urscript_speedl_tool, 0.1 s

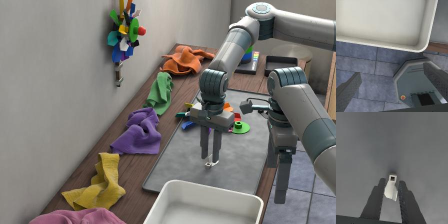R 132 1004 1434, 0 100 0, -84 0 54, 27. L 258 821 1073, 0 100 0, 3 0 100, 128. Camera 1048, 0 51 86, 100 0 0

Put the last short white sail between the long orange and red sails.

speedl(in_tool([0.000, -0.002, 0.043, 0.00, 0.00, 0.00]), a=5) # right
rq_move(201) # right
speedl(in_tool([0.000, 0.001, 0.000, 0.00, 0.00, 0.00]), a=5) # left
rq_move(0) # left
